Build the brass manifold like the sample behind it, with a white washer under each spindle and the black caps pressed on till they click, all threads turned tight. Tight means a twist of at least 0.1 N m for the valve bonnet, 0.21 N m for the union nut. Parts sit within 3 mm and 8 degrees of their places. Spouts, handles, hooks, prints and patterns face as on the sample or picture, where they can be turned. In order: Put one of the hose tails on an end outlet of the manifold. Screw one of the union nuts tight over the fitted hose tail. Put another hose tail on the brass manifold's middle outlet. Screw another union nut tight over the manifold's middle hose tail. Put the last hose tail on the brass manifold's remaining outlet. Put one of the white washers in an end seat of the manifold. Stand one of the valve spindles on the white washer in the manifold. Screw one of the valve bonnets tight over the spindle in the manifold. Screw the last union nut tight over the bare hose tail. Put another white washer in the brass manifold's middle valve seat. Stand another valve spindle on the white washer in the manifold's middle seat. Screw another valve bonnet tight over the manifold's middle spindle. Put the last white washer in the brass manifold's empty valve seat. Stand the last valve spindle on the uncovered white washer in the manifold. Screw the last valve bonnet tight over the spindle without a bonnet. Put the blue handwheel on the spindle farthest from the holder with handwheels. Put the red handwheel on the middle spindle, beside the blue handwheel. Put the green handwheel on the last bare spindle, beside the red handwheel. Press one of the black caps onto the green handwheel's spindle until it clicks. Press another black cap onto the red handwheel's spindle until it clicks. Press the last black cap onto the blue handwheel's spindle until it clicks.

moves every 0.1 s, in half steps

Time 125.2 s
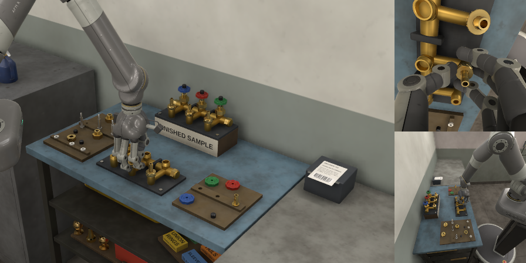C529 R456718595500600500452500412022t500484674i530503672m500530678r470499672e398569602

R495500490500514500500m500478493
R495500490500514500500
R495500490500514500500
R495500490500512500500
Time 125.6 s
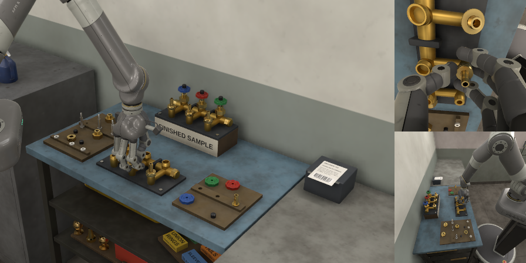C529 R456718595500600500444501417022t500484674i530503672m500530678r470499672e397569603

hold
hold
R495500490499504502500
R499500487499506502500
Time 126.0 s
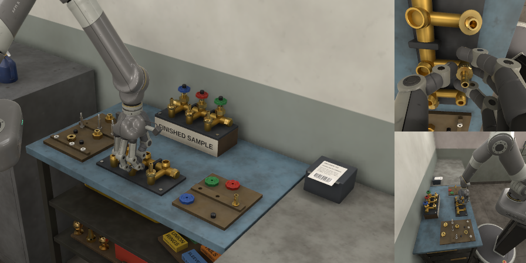C529 R457718594500600500441500419022t500484674i530503672m500529678r470499672e397570603

R501500485500510500500
R502500484500514500500
R503500482498518499500
R503500482498520499500
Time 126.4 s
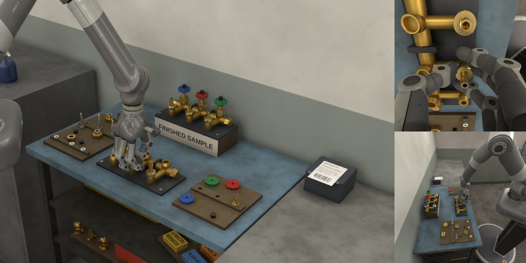C529 R457717594500600501434500425021t500484674i530503672m500528678r470500672e397570604

R501502481500520500500
R501502481500520500500t500523489r500498499
hold
Rt500525487i500499500m500481494r500503502
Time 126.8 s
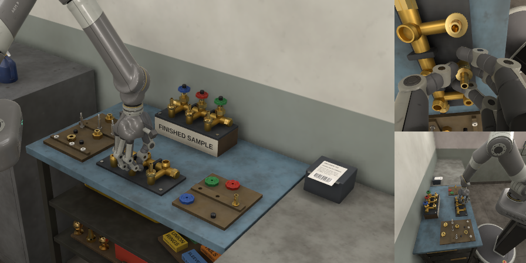C529 R457717593500600501425501434019t500485674i530503672m500528678r470496670e397571605

Rt500525487m500480494r500506504
hold
R496502488t500519491m500485496r500505504
R491502495498502499500t500506498m500495499r500502501
R487504500498504499500t500499500i500501500m500501500r500501500
